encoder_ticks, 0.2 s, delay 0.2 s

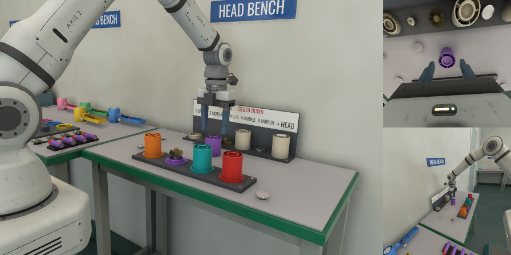R joints 7 35 93 0 52 -7, 629 -73 88, -1 0 -100, 0 -100 0, 62. Torso joints 418. Camera -137 -569 315, 77 59 -24, 61 -79 2
2131,2452,3107,2046,2639,1964,62,418

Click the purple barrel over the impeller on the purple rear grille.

2131,2464,3119,2046,2615,1964,62,418
